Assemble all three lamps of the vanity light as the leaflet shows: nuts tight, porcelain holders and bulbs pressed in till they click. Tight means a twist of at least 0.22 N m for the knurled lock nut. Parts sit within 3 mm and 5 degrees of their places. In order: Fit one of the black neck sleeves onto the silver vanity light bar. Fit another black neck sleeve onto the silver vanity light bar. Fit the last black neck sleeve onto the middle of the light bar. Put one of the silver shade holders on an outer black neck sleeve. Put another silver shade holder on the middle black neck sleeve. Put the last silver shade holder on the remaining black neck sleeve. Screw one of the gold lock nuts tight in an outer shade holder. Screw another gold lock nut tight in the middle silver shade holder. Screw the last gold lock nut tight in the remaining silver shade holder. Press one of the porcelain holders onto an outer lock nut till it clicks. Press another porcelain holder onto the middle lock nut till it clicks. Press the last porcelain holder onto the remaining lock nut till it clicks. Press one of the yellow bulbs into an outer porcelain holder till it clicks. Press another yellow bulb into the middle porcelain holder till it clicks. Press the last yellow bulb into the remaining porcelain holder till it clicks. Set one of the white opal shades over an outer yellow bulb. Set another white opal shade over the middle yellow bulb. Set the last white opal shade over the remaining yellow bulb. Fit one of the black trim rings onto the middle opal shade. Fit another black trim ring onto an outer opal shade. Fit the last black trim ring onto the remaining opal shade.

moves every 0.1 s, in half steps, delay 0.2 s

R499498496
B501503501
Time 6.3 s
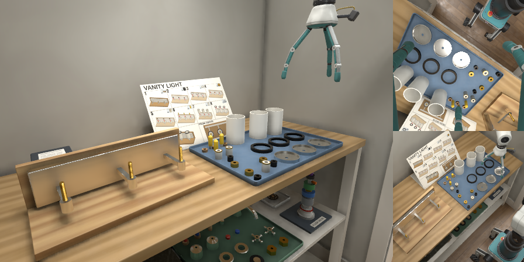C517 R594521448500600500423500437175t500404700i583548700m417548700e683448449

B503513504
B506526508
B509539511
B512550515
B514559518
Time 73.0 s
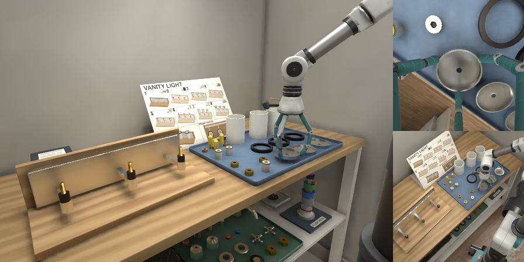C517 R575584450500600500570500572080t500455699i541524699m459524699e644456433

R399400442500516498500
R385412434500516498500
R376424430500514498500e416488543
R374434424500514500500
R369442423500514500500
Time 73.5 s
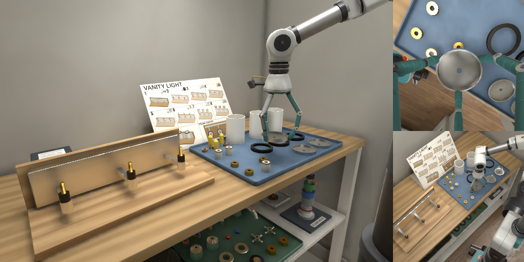C517 R557565440500600500577500564080t500455699i541524699m459524699e637454437

R369450421500514500500
R367458421500514500500
R365462422500514500500
R365468420500514500500e359498520
R365470420500514500500e354496511
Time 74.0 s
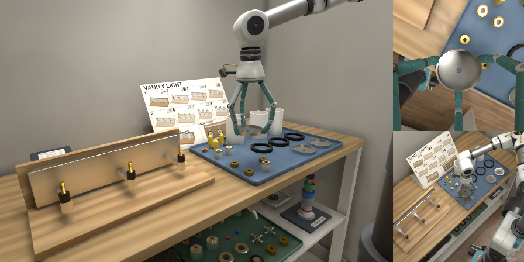C517 R532556426500600500582500557080t500455699i541524699m459524699e612453445

R362474418500514502500e350494501
R362476418500514502500t500513499i481490497e350500491
R362480418500514502500
R363482420500512502500
R362486418500512502500
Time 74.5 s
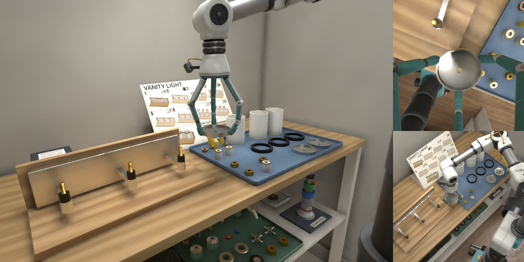C517 R505551411500600500587500549080t500455699i541524699m459524699e582453445

R362486418500512502500
R362490418500514502500
R362490418500514502500
R362494418500514502500e368510429
R362496418500514502500e369510419
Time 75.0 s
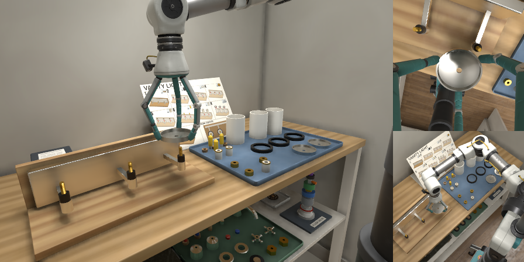C517 R478550396500600500591500541080t500455699i541524699m459524699e554455437

R362500418500514502500
R362502418500514502500
R362506418500516502500
R363508420500516502500
R367512421500518502500
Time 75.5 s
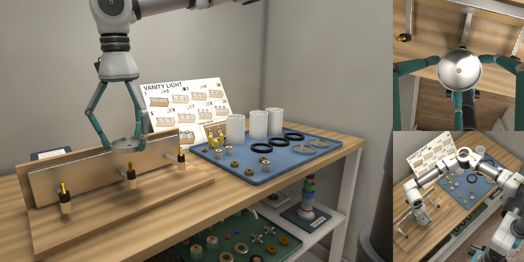C517 R452550381501600500595499532080t500455699i541524699m459524699e529458419

R374518424500518502500
R391524433500518502500
R412530446503518504500
R441538463503516504500
R466542479
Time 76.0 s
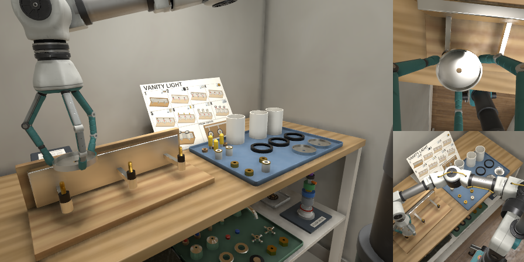C517 R428554368501600499598499520080t500455699i541524699m459524699e511463394

R486538492
hold
hold
hold
hold
